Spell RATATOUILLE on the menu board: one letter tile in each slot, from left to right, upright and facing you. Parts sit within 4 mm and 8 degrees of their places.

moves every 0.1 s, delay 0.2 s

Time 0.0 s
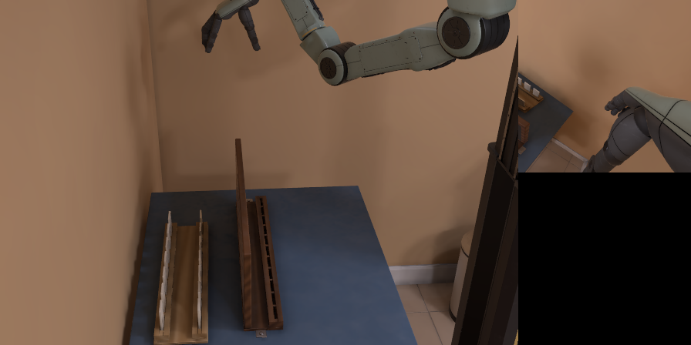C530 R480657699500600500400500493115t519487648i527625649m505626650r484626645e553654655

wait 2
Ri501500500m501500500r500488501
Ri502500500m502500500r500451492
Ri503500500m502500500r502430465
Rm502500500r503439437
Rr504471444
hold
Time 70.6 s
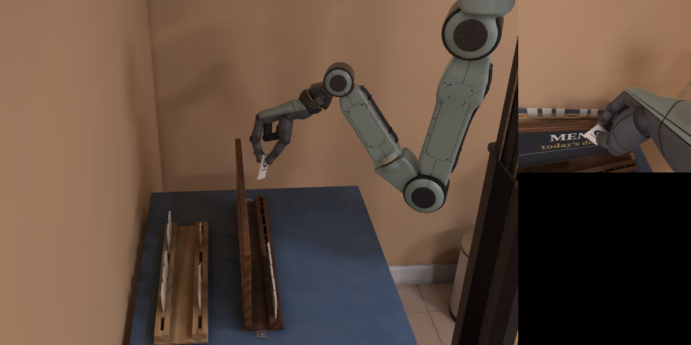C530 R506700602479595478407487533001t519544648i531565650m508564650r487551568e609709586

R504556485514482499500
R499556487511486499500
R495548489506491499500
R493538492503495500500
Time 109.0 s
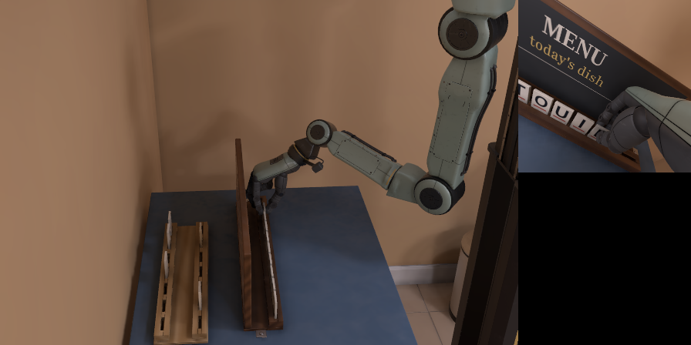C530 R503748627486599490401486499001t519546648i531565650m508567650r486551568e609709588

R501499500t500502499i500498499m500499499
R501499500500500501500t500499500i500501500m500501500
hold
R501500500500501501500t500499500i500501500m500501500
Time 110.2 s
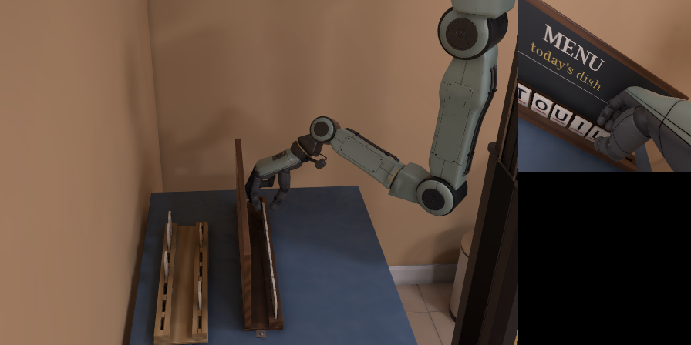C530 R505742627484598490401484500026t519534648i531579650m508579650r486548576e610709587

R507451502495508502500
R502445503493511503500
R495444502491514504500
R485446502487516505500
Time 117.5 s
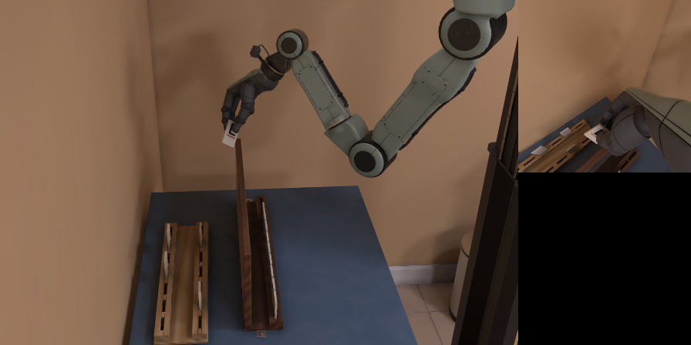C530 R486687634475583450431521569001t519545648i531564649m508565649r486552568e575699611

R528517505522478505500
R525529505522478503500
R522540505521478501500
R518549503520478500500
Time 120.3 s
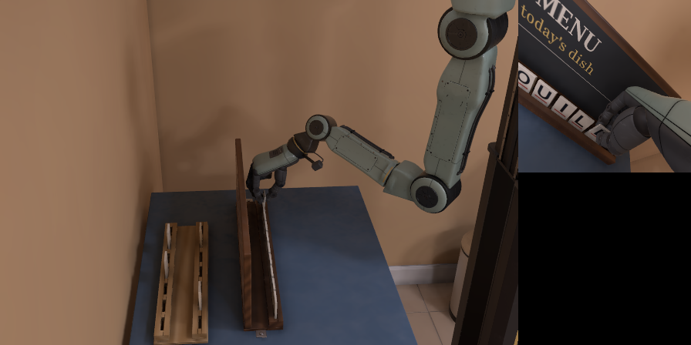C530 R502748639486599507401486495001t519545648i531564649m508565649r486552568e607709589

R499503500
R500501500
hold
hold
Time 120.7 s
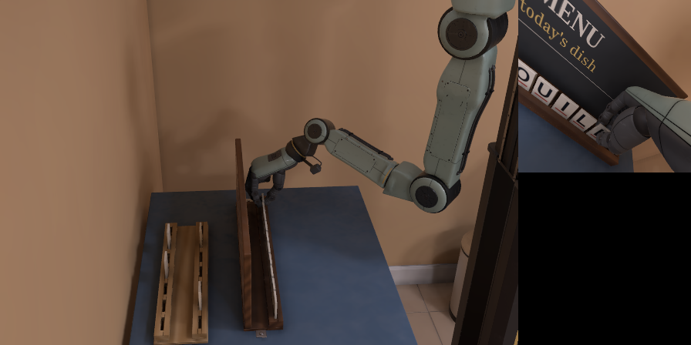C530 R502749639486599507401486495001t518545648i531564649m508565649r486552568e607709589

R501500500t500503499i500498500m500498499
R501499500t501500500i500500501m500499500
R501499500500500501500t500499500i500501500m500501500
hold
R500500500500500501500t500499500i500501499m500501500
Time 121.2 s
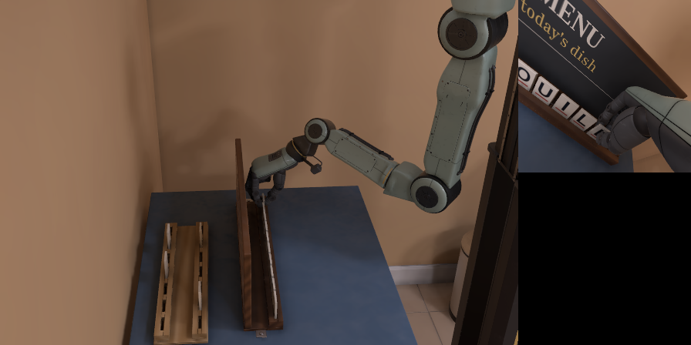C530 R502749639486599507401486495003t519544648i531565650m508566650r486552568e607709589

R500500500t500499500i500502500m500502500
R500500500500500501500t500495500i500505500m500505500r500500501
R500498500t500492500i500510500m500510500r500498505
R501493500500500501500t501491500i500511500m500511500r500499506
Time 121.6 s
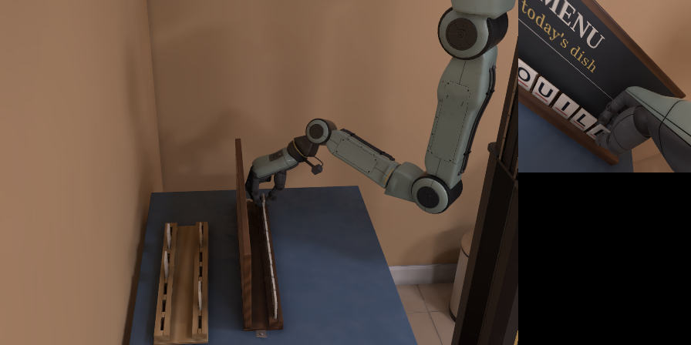C530 R502749639484598507401485495006t519542649i531567650m508567650r486552568e608709589

R502486501t501494500r500499506
R505478501r500499506
R507470500i500502500r500498505
R509459497503497502500r500498504
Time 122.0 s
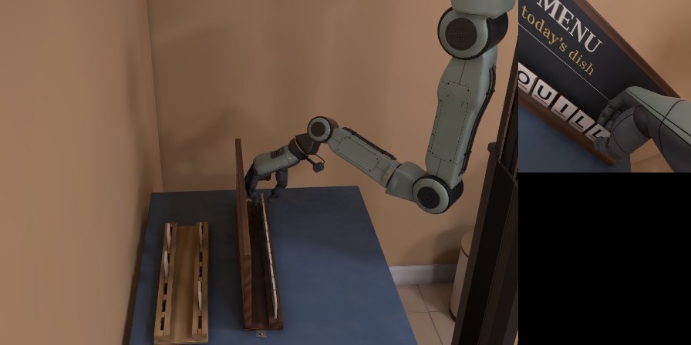C530 R503744639483598507402483495026t519533648i531578650m508579649r486551574e608709589

R510449493507494504500
R506445488511491505500
R499445484514487506500r500500501
R489447481518482506500
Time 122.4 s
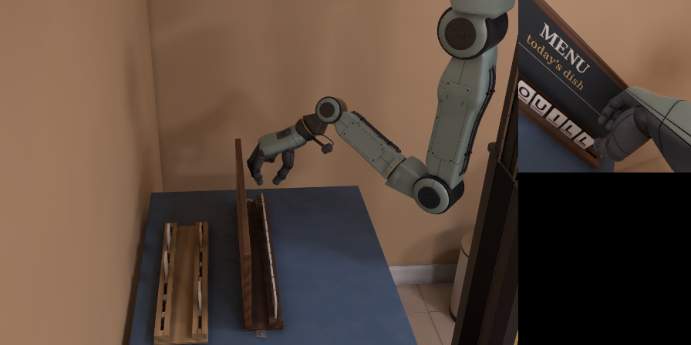C530 R507725637478597514403480487027t520533648i531579650m508579650r486548579e609709588

R480453478520479505500
R473464475521477504500
R467474474521476502500
R463486474521476499500
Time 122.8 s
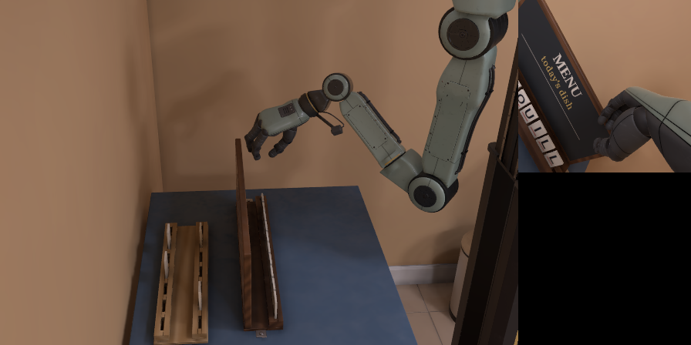C530 R500702629463587532413480455027t519533648i531579650m508579650r486548580e602708592

R461497474521476496500
R462508473519477493500
R464516473519477491500
R466521474518476490500
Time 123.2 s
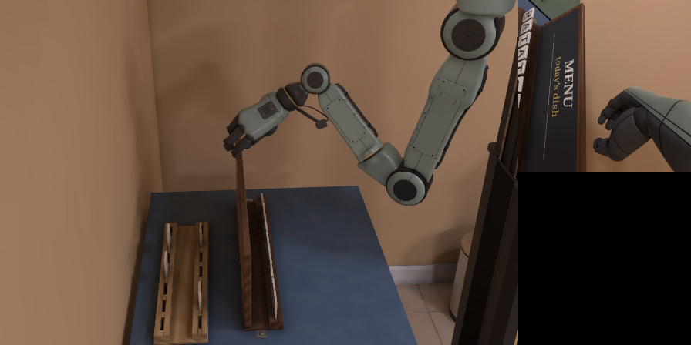C530 R483697618452576544435503424027t519533648i531579650m508579650r486548580e586705595

R468523475517476489500
R471525476517477488500
R473526475516476487500
R474526475514476487500
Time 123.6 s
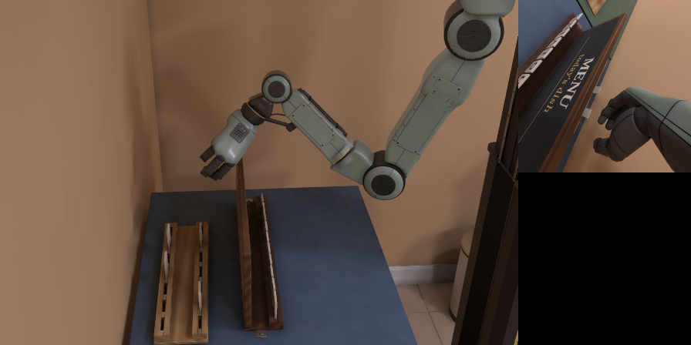C530 R468707607448572547469535412027t519533648i531579650m508579650r486548580e571700593

R476525476513476487500
R479524477513475487500
R480523477512474487500
R482522476511473487500
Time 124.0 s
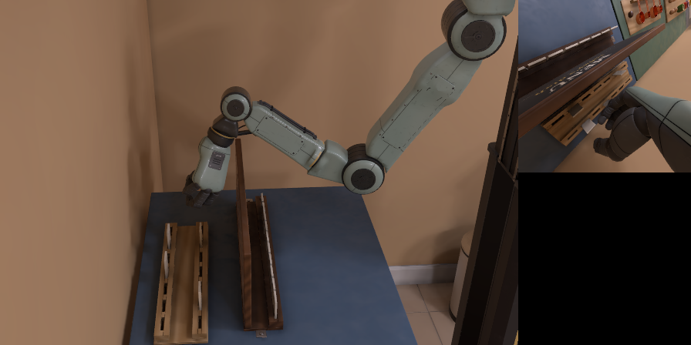C530 R457719595446572543511557419027t519533648i531579650m508579650r486548580e556693588

R484520476510473487500
R486518477509474488500
R488517478508474488500
R490515478507473489500
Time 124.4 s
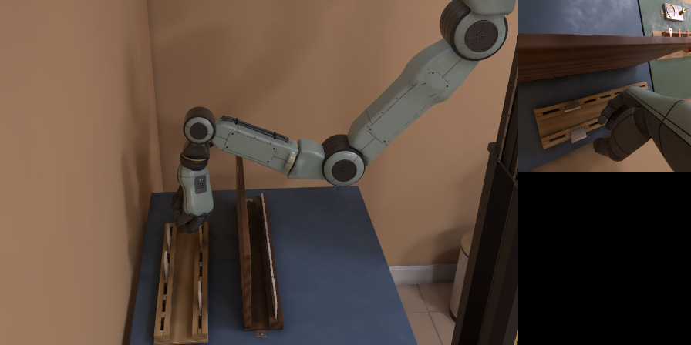C530 R449729585445576534553563443027t520533648i531579650m508579650r486548580e543683582

R491513479506473490500
R493511481505476491500
R495509484503480493500
R497507488502485495500
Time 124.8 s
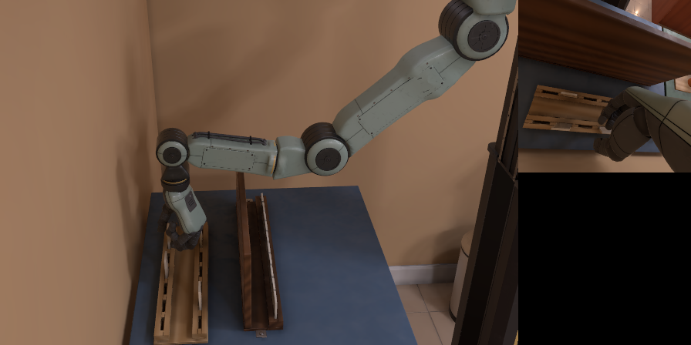C530 R445736574447582520579557478027t519533648i531579650m508579650r486548580e533671575

R498504492501489497500
R499501495501493498500
R500501498
hold
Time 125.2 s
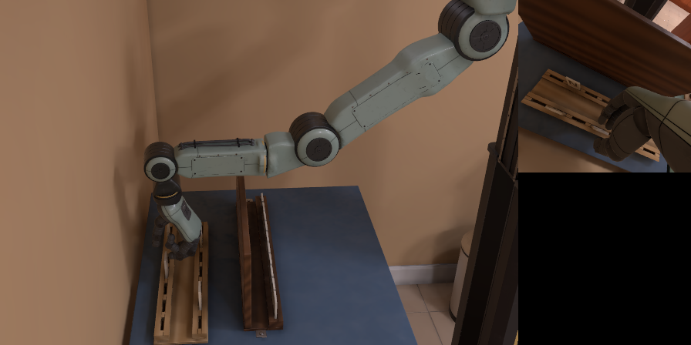C530 R443738569449585511586551498027t520533648i531579650m508579650r486548580e529666572

hold
R500509500t500501500
R500517500t500504500i500497500m500496500
R500519500t500505500i500496500
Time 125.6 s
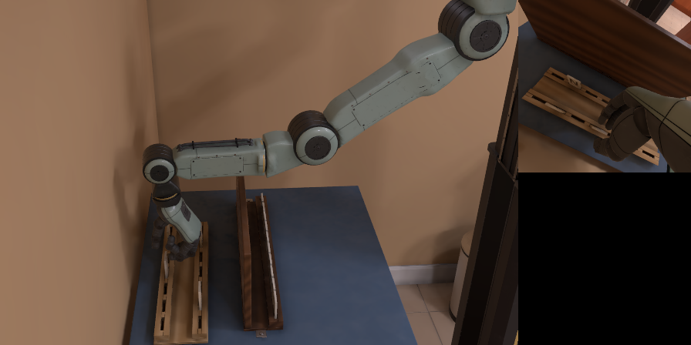C530 R443739569450586511586551499027t519533648i531579650m508579650r486548580e529665572

R501518500m500496500
R502512500t500504500i500496500m500496500
R502506500t500504500i500496500m501496500
R503502500i500496500m501496500
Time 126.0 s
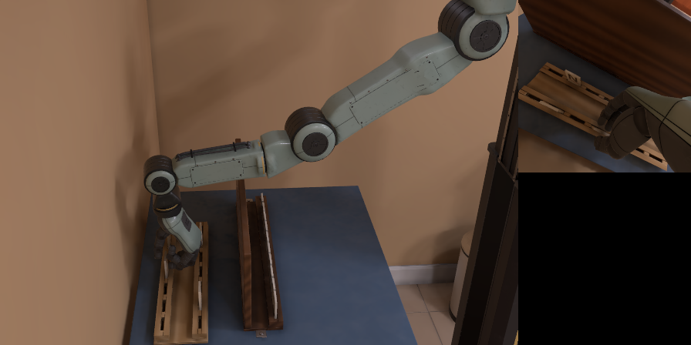C530 R443747569450586511586551498019t520537648i531575650m508575650r486548580e528663571

Rt500504500i500496500m500496500
R502500500t500504500i500496500m500495500
Rt500504500i500496500m500495500
Rt500499500i500496500m499500500
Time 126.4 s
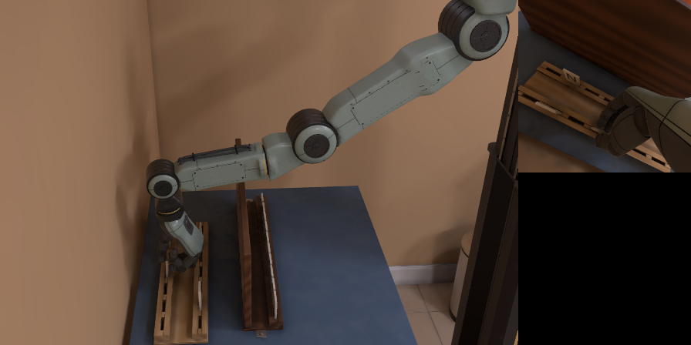C530 R444748569450586511586551498009t520542649i531571650m508570650r486548580e529665572

R500499500i500496500m500501500
R501493501i500495500
R502484501i500495500
R500474501500501501500t500505499i499499499m500498499r500500499
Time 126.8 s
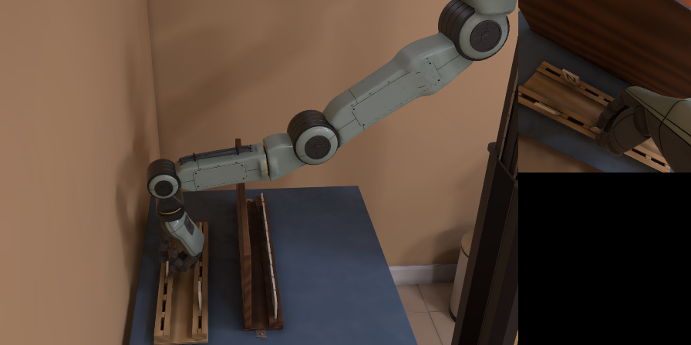C530 R445748569450586511586551498007t520541649i531566650m508569650r486548580e530666572

R497468503500503502500t500509498i499499499m499495499r500500497
R495469513499508506500t501512497i499498498m499494498r500500496
R496473522498514510500
R499476529498518511500t500496502i501501501m501500501r500500503
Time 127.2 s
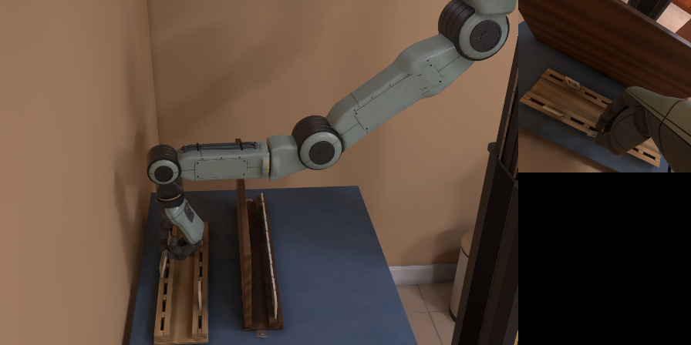C530 R444736570448584513584553495000t520547648i530563649m508566649r486548578e533670574

R503477537497523512500t499498502i500499501m501498501
R507479542495527513500t499500502
R511480544494528514500t500502500i500499500m500500501
R513481545494528513500t501504498i500498499m499498499r500500499
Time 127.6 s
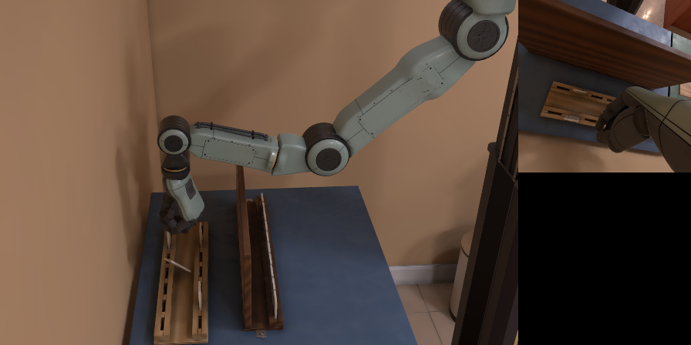C530 R444724585440575527568566468000t519547649i531563650m508564650r486548580e540680582

R509488529496518508500t501508497i499496499m499496498r500500497
R503496510499507503500t501510497i499494499m499494498r500500496
Rt500506499i499497499m500497499r500500496
Rt500502500i500498499m500499500r500500496
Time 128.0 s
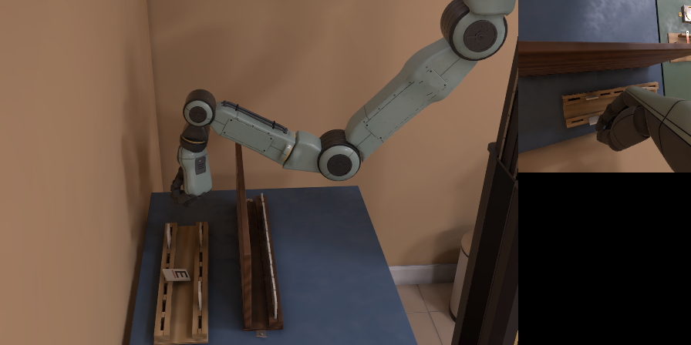C530 R448717601439569540543571445000t520550648i531562650m508562649r486548578e546685588

Rr500500497
R500500501r500501498
hold
hold
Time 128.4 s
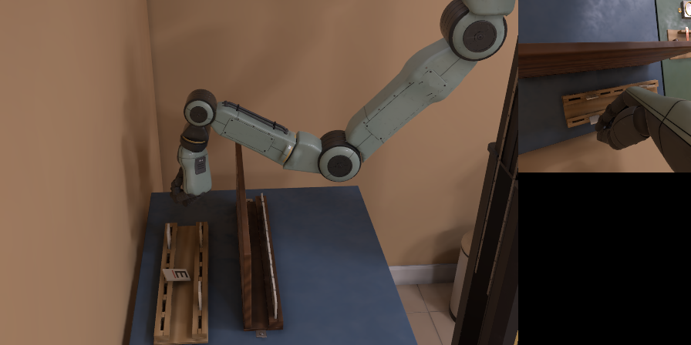C530 R448717600440568541543571445000t519549649i531561650m508561650r486548573e546685588

hold
hold
hold
hold
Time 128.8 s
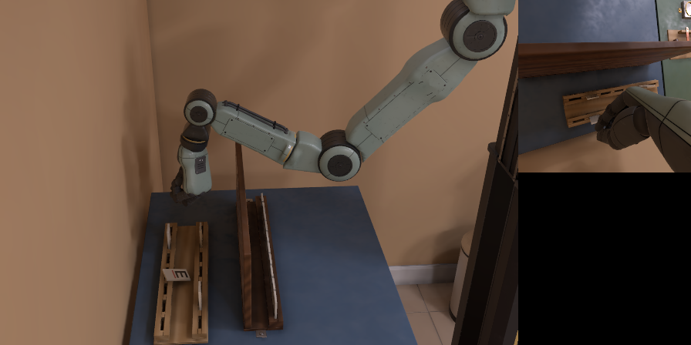C530 R448718601440568541543571445000t519549649i531561650m508562650r486549573e546685588

Rr500500501
hold
hold
hold
hold
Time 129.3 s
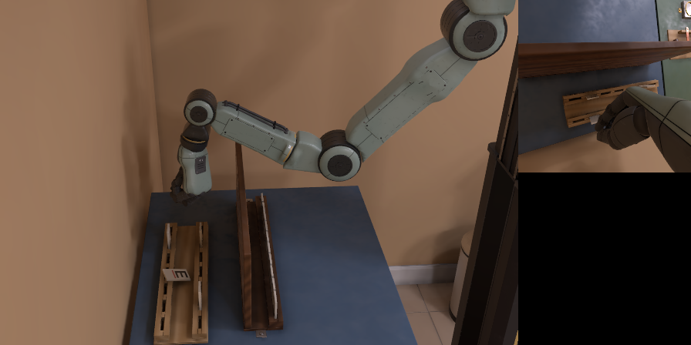C530 R448718601440568541543571445000t519549649i531561650m508562650r486549574e546685588

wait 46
Ri499499500
Rt500495501i501510503m500495496
Rt500478504i500526505m499486479r500500501
Rt499462504i496545503m498485458r500499503
Rt501453500i490552496m500493452r500499505
Rt501465497i490536494m501503465r500499505
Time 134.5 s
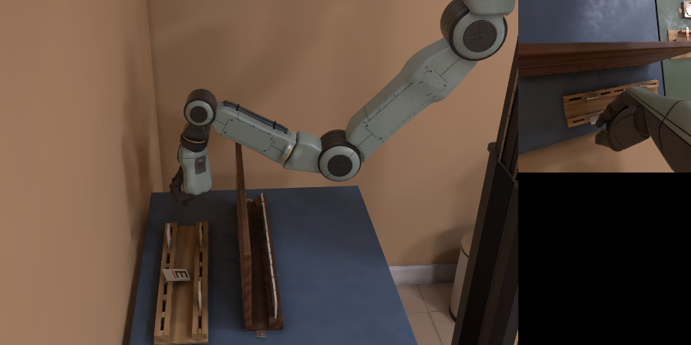C530 R448718601440568541543571445018t519530653i531587655m506547627r486549575e546685588

Rt501476496i493520495
Rt500485496i497510497
Ri498507498m501502496
hold
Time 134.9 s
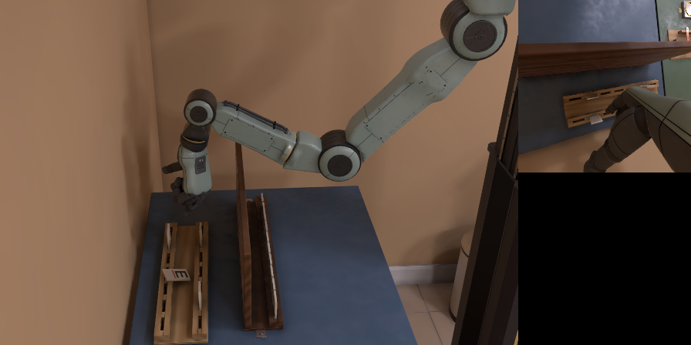C530 R448718601440568541543571445075t520492649i521621650m507550593r486548580e546685588

R500501498499500500500t499504501i499497501
R500506489493500499500t500508501i500494501
R499512478487501498500t500511501i500491501
R499517468481502496500t500512500i500490500
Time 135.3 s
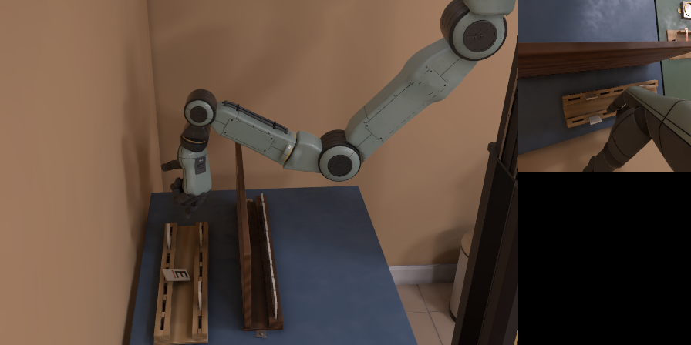C530 R448719598440571538544569442075t519492649i520620650m508552590r486548580e546685588

R499520460476502494500t500511500
R500521457473504492500t500511500
R500523457472506491500t500509498i500497499
R496528462475508492500t500510491i500494499
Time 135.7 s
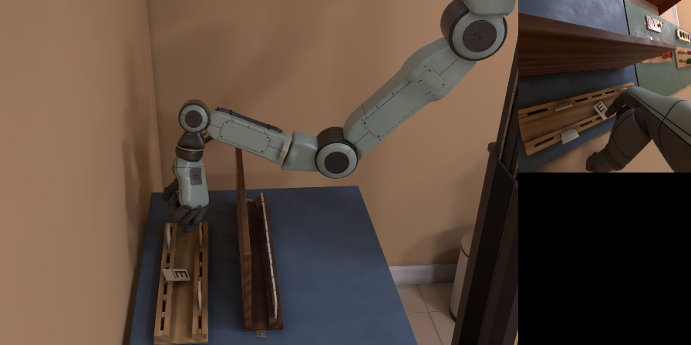C530 R448728581449585515545541421055t520506649i520609650m508552590r486548580e544683589

R494532469480508494500t501511485i500490496
R496534483488505497500t502510482i500490490
R498532495t501504490i501490486
R499526499499501501500t501503494i502492487
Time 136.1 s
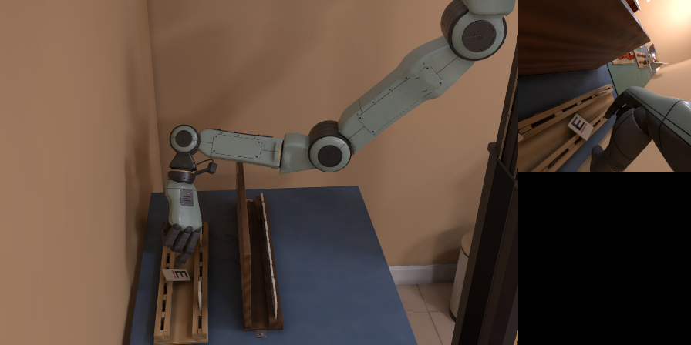C530 R447742567458591495539513409035t521521635i520598646m508552590r486548580e540680590

R500519500t501503497i500501505m500500499r500500499
R501510500t501501498i500502501m500501500r500501500
Ri501498493
Rt499499503i500496495
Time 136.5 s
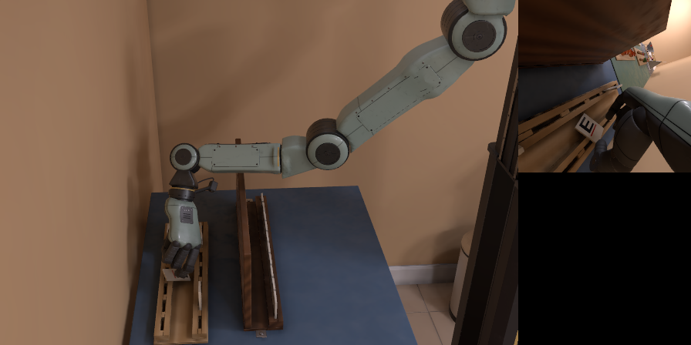C530 R447751566457590494538512408030t522524628i520595642m508552589r486548579e540679590

Rt499503502i500496499m500500497r500500497
R500501500t500506498i500495500m500499496
R500508501499499499500r500500496
R500514501499498498500m500500496r500500497
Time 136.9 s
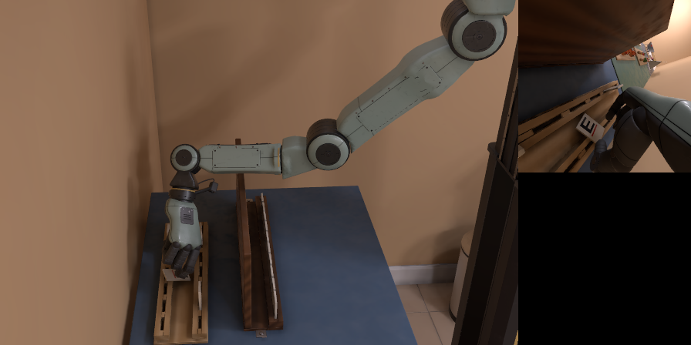C530 R447751566457590494538512408026t521526630i521588635m508553587r486549577e540679590

R500514500t500495501i500503497m500500504r500499503
R500512500i500504497
R500509500r500500504
R500506500
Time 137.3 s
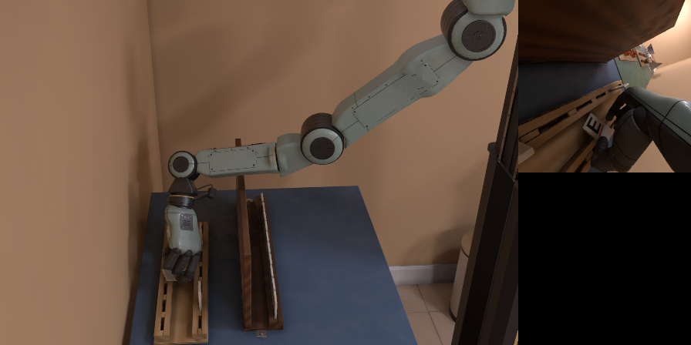C530 R447757566459591493540511409026t522525628i522588631m508552588r486548578e536675591

R500506500
R500505500
hold
R500501500
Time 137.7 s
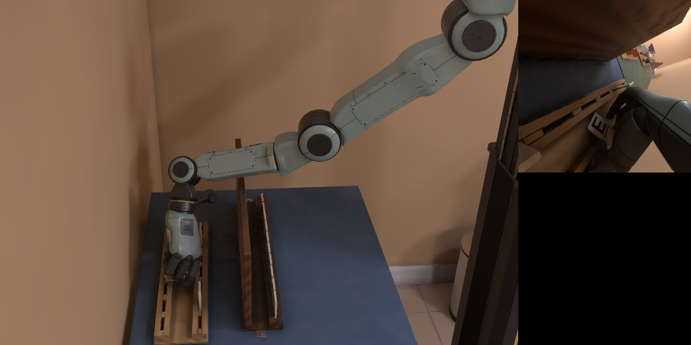C530 R447759566459591493540511409028t522523629i522590630m508552590r486549580e535673591

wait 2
R500502500
Rt500499500
R500502500
hold
Rt501499501
hold
Rt501501501i500498500
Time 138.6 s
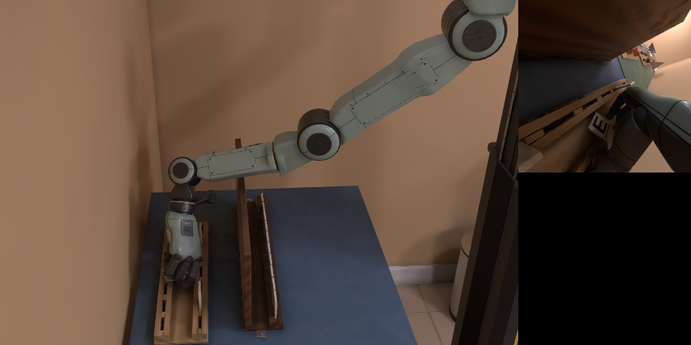C530 R447760567459591493540511409028t521523628i522590630m508552590r486549580e534673591

Rt501504501i501495500
Rt501504501
Rt501504501i501495500
R500502499t500504500i500495500
Ri500495500
Rt500502500i500498500
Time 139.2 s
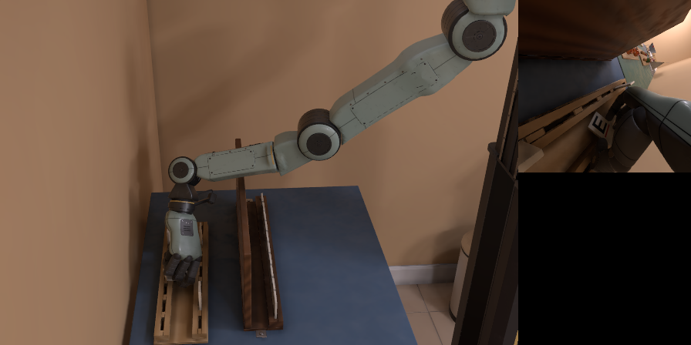C530 R447760567459591493540511409023t522526628i523584630m508552590r486549580e534673591

Rt500501500i500499499m500500499r500500499
Rt501502500i501497499m500500496r500500496
hold
Rt501503500i501496499m500500496r500500496
Rm500500496r500500497
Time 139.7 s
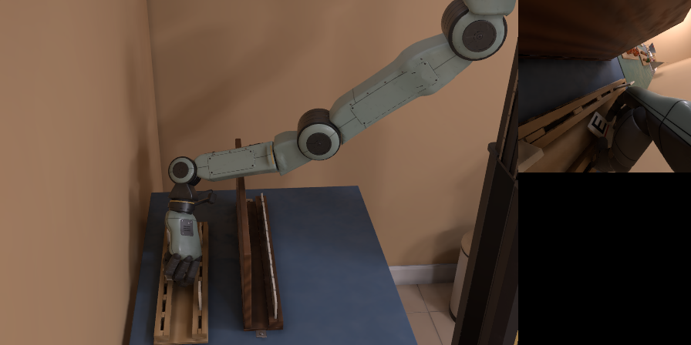C530 R447760567459591493540511409020t522528628i523582630m508552587r486549576e534673591

Rm500500496r500500497
Rm500500496r500501497
R500499499
R501495499t500502499m500500497r500501497
